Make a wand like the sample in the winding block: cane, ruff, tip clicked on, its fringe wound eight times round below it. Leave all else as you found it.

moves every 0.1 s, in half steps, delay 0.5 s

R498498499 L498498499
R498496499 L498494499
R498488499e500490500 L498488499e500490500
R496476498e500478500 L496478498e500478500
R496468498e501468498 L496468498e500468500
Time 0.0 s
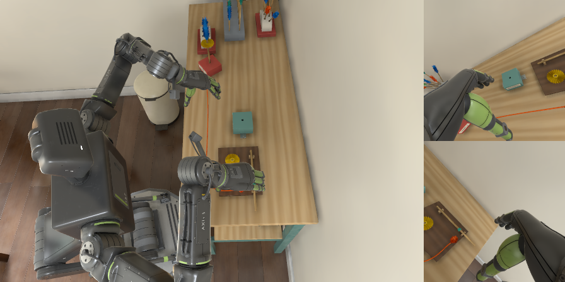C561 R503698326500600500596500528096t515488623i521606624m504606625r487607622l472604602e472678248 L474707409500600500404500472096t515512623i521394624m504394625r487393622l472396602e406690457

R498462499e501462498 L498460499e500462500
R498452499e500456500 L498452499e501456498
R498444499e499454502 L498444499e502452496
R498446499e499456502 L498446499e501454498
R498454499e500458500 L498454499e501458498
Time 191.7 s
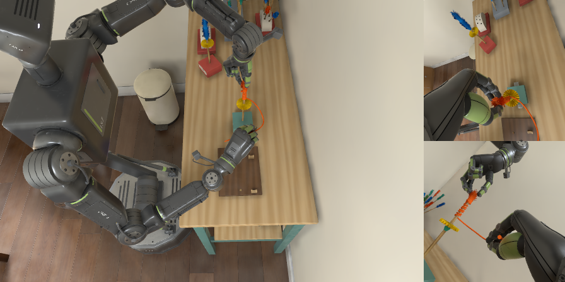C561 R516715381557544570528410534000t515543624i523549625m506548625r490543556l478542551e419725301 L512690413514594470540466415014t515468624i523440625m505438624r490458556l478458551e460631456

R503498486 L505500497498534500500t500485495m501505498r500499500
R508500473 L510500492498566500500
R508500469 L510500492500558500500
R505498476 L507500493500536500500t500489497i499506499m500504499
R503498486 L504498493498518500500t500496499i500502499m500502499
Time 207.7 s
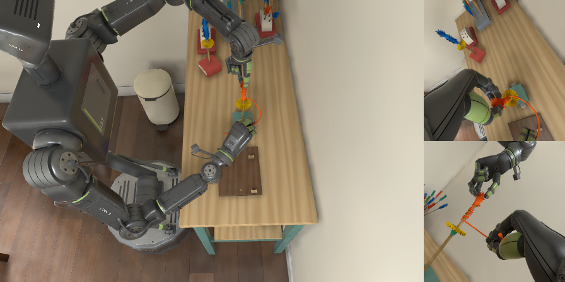C561 R515716388557544570528410534000t515543624i523549625m506548625r490543556l478542551e419726305 L512691414506594467517466407013t515468624i524442624m506437625r490458557l478459551e459631458

hold
R503498486 L505500495498546500500e498494502
R507500475 L512500492498588500500
R507500475 L510500492498578500500
R506498481 L506500491498552500500t499489497m500507497
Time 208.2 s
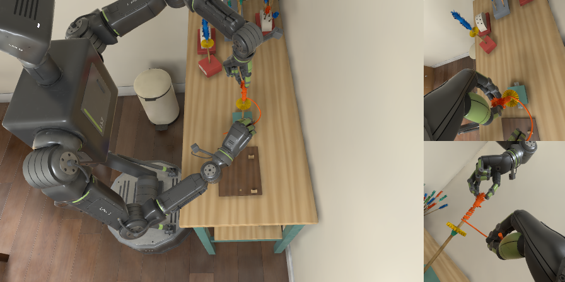C561 R515716388557544570528410534000t515543624i523549625m506548625r490543556l478542551e419726306 L512690414514594470541466415013t515468624i523442624m506437625r490457556l478459551e460632456

R502498488e506496491 L503498495498526498500t499496499i500501500m500502499
Lt499501500i500499500m500499500
R498498498 L499496496t499503500i500497500m500496500
L499492496500510500500t499505500i500495500m500494500
L500488498500544500500t499509500i500489500m500492500r500500503l500501502
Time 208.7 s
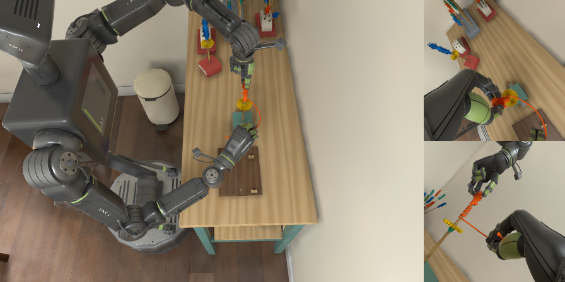C561 R516716384557544570528410534000t515543624i523549625m506548625r490543556l478542551e419725304 L514691412498594466497466406013t517468624i524441625m505438625r490457556l478459551e459631457

L502484498498582500500t499507500i500491500m501495500r500501504l501502506e490492520
L502488498498598500500r500502507e486496528
R496500501 L500494498498600500500r500501504l500501502e490506527
L501498496500602500500r500499503l500500502
L501498496500602500500r500500502l500500502
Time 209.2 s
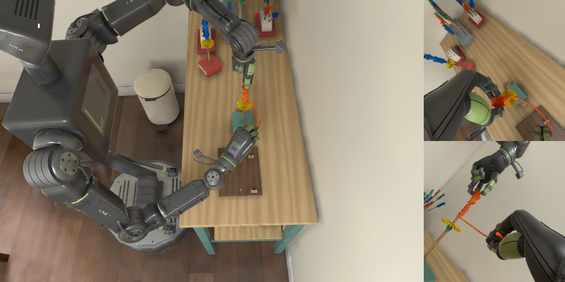C561 R517716383557544570528410534000t515543624i523549625m506548625r490543556l478542551e419725303 L514690412495594466488466407020t516471624i524438625m505434625r490457556l478459551e459631458

R500500500 L499498494498602500500r500500502e494516521
L497498493498602500500
L495498493498600500500r500500502l501500501
L495498495498600500500
R498500500 L495498495500602498500r500501501e507520497
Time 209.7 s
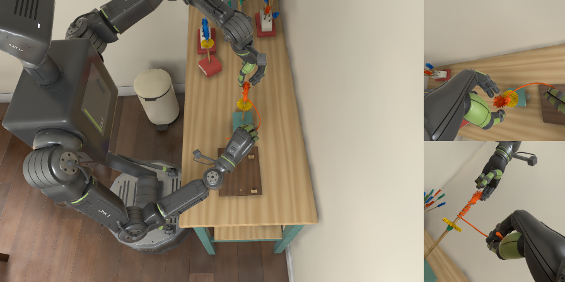C561 R517716383557544570528410534000t515543624i523549625m506548625r490543556l478542551e419725303 L514688412469594485416466458033t516478624i524429625m506429625r490459563l478461557e456632465

L495500497500602498500
L495506497500602500500
R498500498 L493512496498602500500t500497500i500503500m500502500
L492508498498602500500t500496500i500501500m500501500e515518477
L492500498500594500500i500503500m500504500
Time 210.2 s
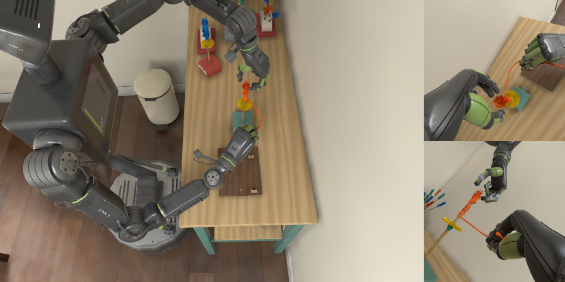C561 R517717383557544570528410534000t515543624i523549625m506548625r490543556l478542551e419725304 L514688411468594513414465537034t515478624i524429625m506429625r490459566l479461559e456638469

R496498499 L494498501500558500500t499496501i500505501m500504501
L494500501500522500500t500496499i500502500m500502500r500500499
Lt500497500i500503500m500503500r500500501
R497496504 L498500502500498500500t500496500i500506500m500505500
R494496509 L495500505500488500500i500504500
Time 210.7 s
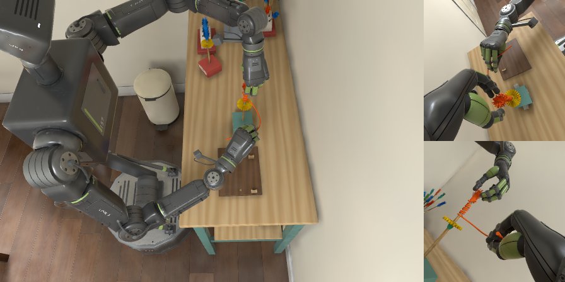C561 R517717383557544570528410534000t515543624i523549625m506548625r490543556l478542551e419725304 L514690411496594534489466593029t516475624i524430625m506430625r490460566l479461559e459644465

R490496516 L492500509500472500500t500497500i500505500m500504500
R488496518 L494498507502440498500t500497499i500501499m500501499r500500499
R490496518 L497498505502412498500t501490497i499504499m500504498r500500497l500500498e485484525
R493496513 L499498504500400500500t502484495i499506498m500507497
R497496505 L502498502500396500500t502484495i499507498m500508497r500500497l500500497
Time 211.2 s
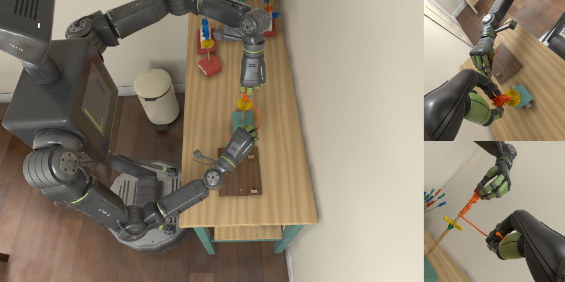C561 R517717383557544570528410534000t515543624i523549625m506548625r490543556l478542551e419725304 L514690411502594534506466594020t515471624i524435625m506435625r490460566l479461559e460645463

R498496502 L502498502500396500500i499508497m499509496r500500497e490478510
R498498502 L502498502500396500500m499510496r500500497l501499498
R497498504 L500496502502396500500i498508498r500500497l501499498
L497496504502396500500r500500497l501499498e500476490
R498496502 L497498504500396500500
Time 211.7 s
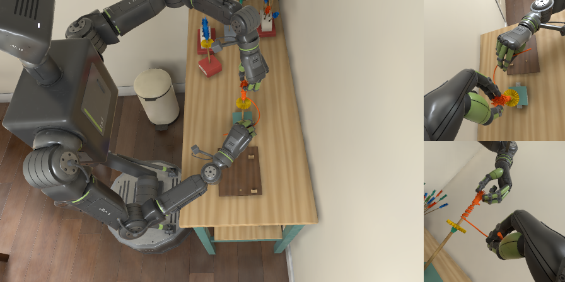C561 R515717388557544570528410534000t515543624i523549625m506548625r490543556l478542551e418726306 L512691413479594527443465574015t515468624i524438625m506437625r490460564l479461558e456642470

R497496504 L497498504500396500500r500499497l500500498
R497496504 L495498503502396500500e510482473
R497498504 L495498503502396500500l500500498
R497498504 L495498503502396500500
R497498504 L494498501502396500500r499499499l500499499e513492468
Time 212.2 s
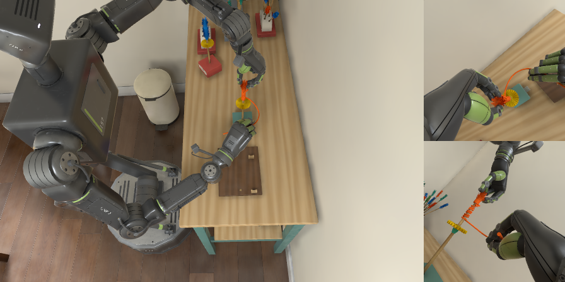C561 R515717389557544570528410534000t515543624i523549625m506548625r490543556l478542551e419726306 L512691414466594497406466493014t515468624i524439625m506437626r490460560l479460554e454636471

R497496504 L492498500500396500500
R497496504 L492498500500396500500
R497498505 L492498498500398500500r500499499l500499499e515504468
L494498499502404500500e513500468
R498496502 L496498499502440500500
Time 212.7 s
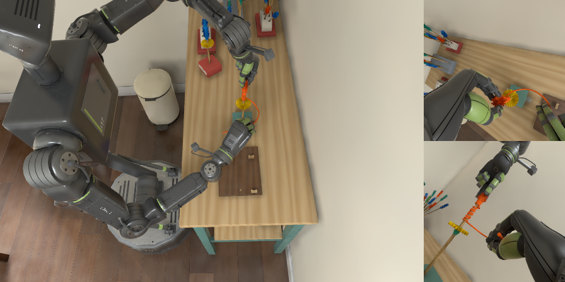C561 R514717390557544570528410534000t515543624i523549625m506548625r490543556l478542551e419726307 L512691414483594470454466418014t515468624i524439625m506438626r490459557l479460552e456632465

L496498499500480500500
hold
hold
R500498490 L505498497498548500500
R504500478 L512498492498588500500
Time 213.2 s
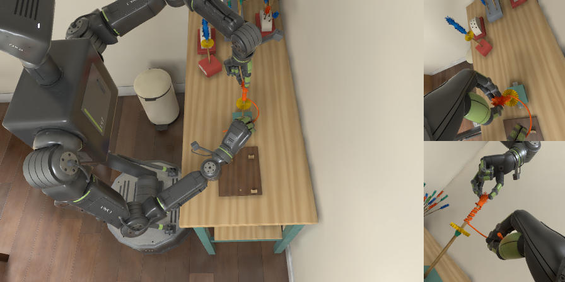C561 R514717391557544570528410534000t515543624i523549625m506548625r490543556l478542551e419726307 L512691413514594469538466414014t515468624i524439625m506438626r490458556l478458551e460632457

R506500479 L512498490500578500500
R506500483 L508498491500550500500t501489497i499505498m500507497r500499500
R502498488 L503496495498524500500t500496499i500502499m500502499r500499500
L499496496t499501500i500499500m500499500r500501500
L498494498t499503500i500497500m500497500r500501500
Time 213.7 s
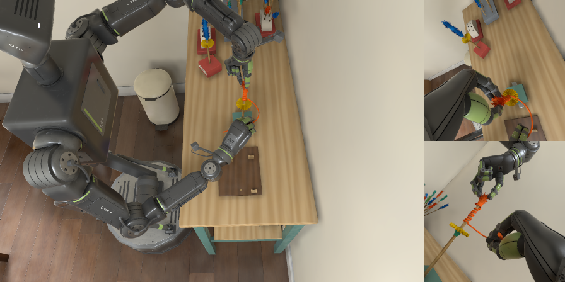C561 R515716390557544570528410534000t515543624i523549625m506548625r490543556l478542551e419726307 L513691413507594466519466408014t515468624i524439625m505438626r490458556l478458551e460632457

L498492500500506498500t500505500i500495500m500495500e498492500
L498488500500542498500t500509500i500491500m501491500r500501504l500502504e494490509
L500486498498580500500t500507500m501493500l500501503e490494520
R498498502 L502488498498598500500i500496500m501496500r500501507l501502506e488502528
L503494496500602500500i500499500l500500503e490508527
